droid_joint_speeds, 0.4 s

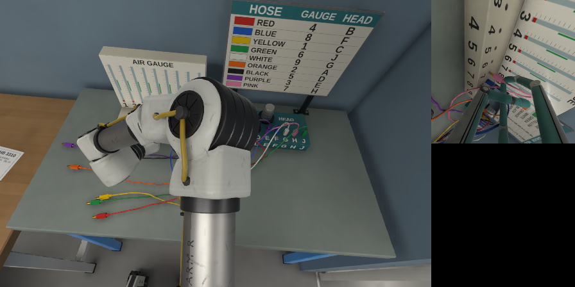R joints 124 1 -131 102 -131 84 -46, 707 -51 92, 87 -34 -36, 32 -17 93, 35, tips 0 53 154, 8 4 201, -8 5 201. Torso joints 262. Base. Camera 236 -191 692, 54 -1 -84, 7 -100 6

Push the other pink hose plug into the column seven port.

[-0.02, 0.01, -0.02, -0.02, -0.03, -0.02, 0.00, 0.89, 0.000, 0.000, 0.000, 0.000, 0.000, 0.000, 0.000, 0.000, 0.000, 0.000, 0.000, 0.000, 0.000]
